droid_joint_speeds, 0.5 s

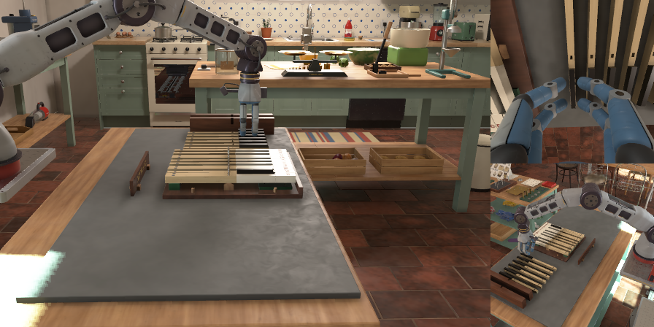R joints -28 58 56 0 66 -61, 934 346 905, -1 0 -100, 2 100 0, 15, tips 18 -16 147, 18 16 147, -18 16 146, -18 -16 147. Torso joints 409. Base. Camera 866 -1159 1286, 4 95 -31, 100 -4 1

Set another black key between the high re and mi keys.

[0.00, 0.05, 0.05, 0.00, -0.10, -0.03, 0.88, 0.000, 0.000, 0.000, 0.000, 0.000, 0.000, 0.000, 0.000, 0.000, 0.000, 0.000, 0.000, 0.000, 0.000, 0.000, 0.000]
